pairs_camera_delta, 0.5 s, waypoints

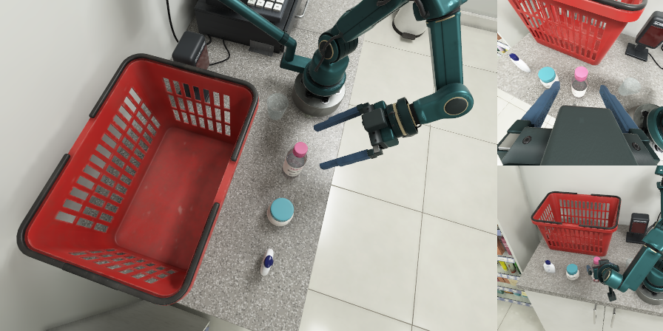R 161 -43 580, -76 27 60, -5 -93 36, 80. Camera 684, 1 -36 -93

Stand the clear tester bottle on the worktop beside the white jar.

position x=+13 y=-9 z=-22 rotation rx=+0.3 ry=-0.4 rz=-0.1
